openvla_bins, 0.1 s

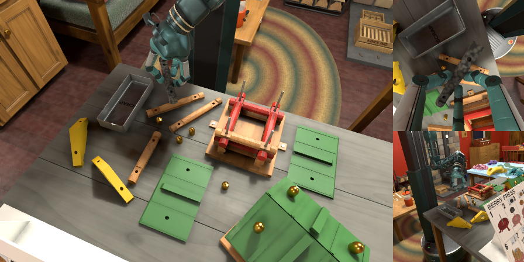R -68 -142 654, -12 55 83, 96 -13 23, 25, tips 0 -24 152, 16 9 151, -17 10 151. Base. Camera 590, 2 -57 -82

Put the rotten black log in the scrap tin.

107 130 135 126 138 147 16 128 128 128 129 128 128 128 128 128 128 128 128
